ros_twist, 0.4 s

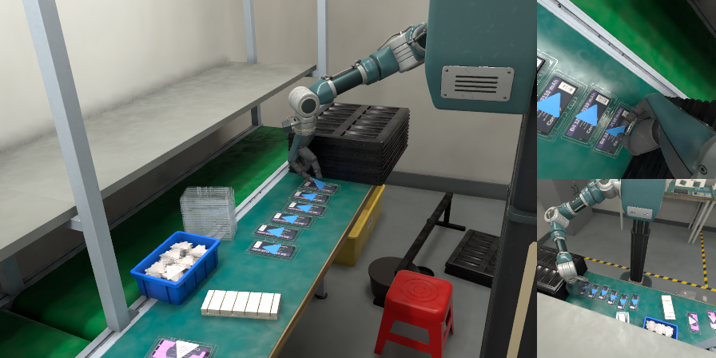R 438 -246 34, -58 0 -82, 81 -12 -57, 5, tips 16 32 124, 16 58 126, 6 44 67, -10 42 59, -22 40 53. Base. Camera 9 900 598, 41 -81 -42, -90 -42 -6

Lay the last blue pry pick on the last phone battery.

twist: {linear: {x: 0.029, y: -0.001, z: 0.075}, angular: {x: 0.00, y: -0.01, z: 0.01}}
gripper: {position: 0.043}
thumb: {thumb_x: 0.000, thumb_y: -0.049, thumb_z: 0.000}
index: {index_x: 0.000, index_y: 0.049, index_z: -0.001}
middle: {middle_x: 0.000, middle_y: 0.001, middle_z: 0.009}
ring: {ring_x: 0.000, ring_y: -0.002, ring_z: 0.006}
little: {little_x: 0.000, little_y: -0.001, little_z: 0.003}
cmd_vel: {linear: {x: 0.000, y: 0.000}, angular: {z: 0.000}}
